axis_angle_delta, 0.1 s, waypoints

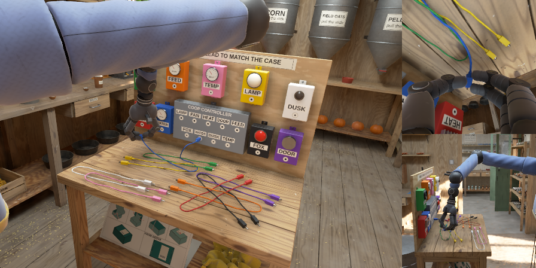R 769 76 84, 16 26 -95, -84 54 1, 6, tips 0 -15 159, 15 14 158, -15 13 160. Base. Camera -8 -684 542, 80 48 -37, 54 -84 8

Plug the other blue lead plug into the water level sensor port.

position: 0.1 -0.6 0.3; rotation: -0.01 0.02 -1.00 9.1; gripper: 0.0; thumb: 0.0 1.7 -1.2; index: 0.0 -1.2 -0.7; middle: 0.0 -1.7 -0.9
base: 0.0 0.0 0.0
